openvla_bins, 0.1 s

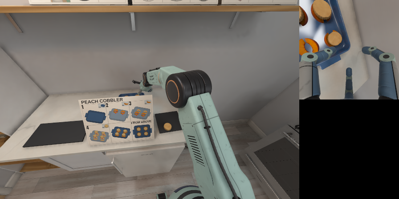R -54 -86 856, -22 20 96, 65 -70 29, 74, tips 0 -45 146, 39 23 146, -39 22 147. Base. Camera 656, 0 -72 -69

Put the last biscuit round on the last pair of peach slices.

146 130 119 133 130 133 133 128 128 128 128 128 128 128 128 128 128 128 128
